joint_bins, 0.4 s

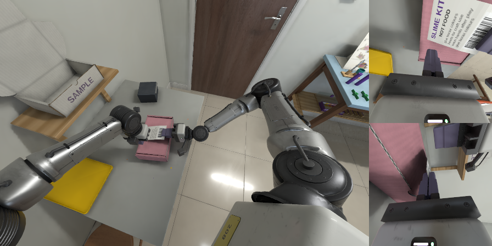R joints 57 66 -99 128 127 35 -155, 455 -191 100, 80 58 -13, 11 8 99, 0. L joints 97 0 -111 82 101 -70 25, 501 -93 119, 0 0 -100, -81 -59 0, 0. Torso joints 301. Base. Camera 205 -51 635, 34 -39 -85, -75 -66 0

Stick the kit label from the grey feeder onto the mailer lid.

124 126 128 124 122 129 132 1 111 100 125 75 131 126 106 0 128 128 128 128
